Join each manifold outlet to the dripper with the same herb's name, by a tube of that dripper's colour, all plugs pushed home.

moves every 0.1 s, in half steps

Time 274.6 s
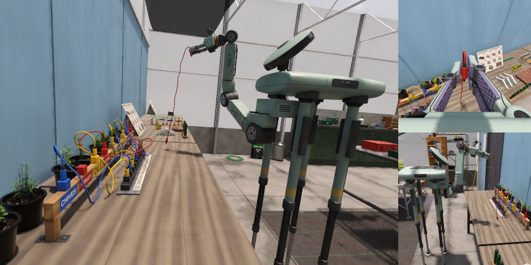C509 R483426576410531531533500594012e547495578

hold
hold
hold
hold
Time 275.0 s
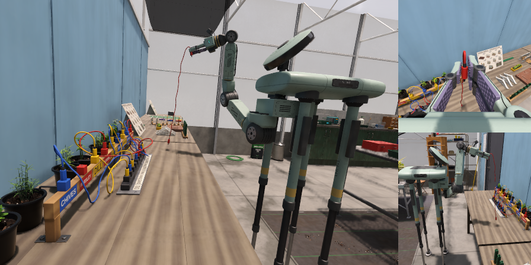C509 R483426576410531531533500594012e547495578

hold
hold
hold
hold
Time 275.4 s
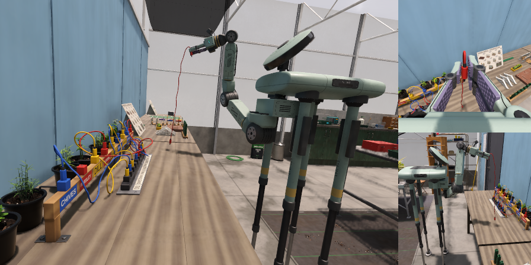C509 R483426576410531531533500594012e547495578

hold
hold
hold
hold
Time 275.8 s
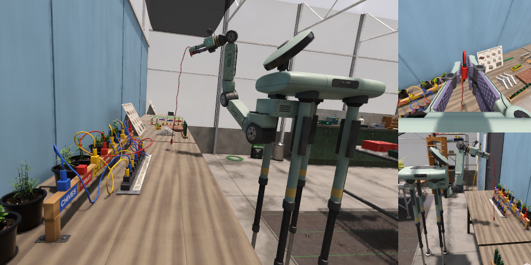C509 R483426576410531531533500594012e547495578

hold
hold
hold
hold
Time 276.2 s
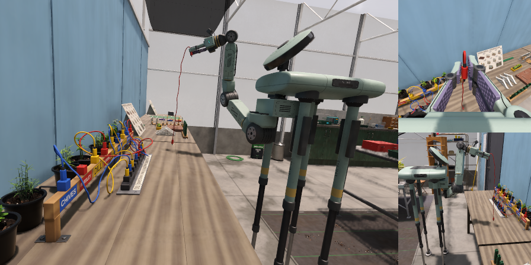C509 R483426576410531531533500594012e547495578

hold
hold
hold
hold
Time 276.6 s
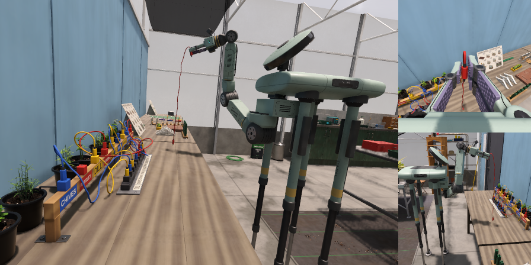C509 R483426576410531531533500594012e547495578

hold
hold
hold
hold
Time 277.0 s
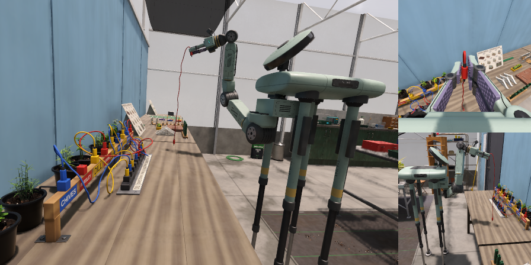C509 R483426576410531531533500594012e547495578

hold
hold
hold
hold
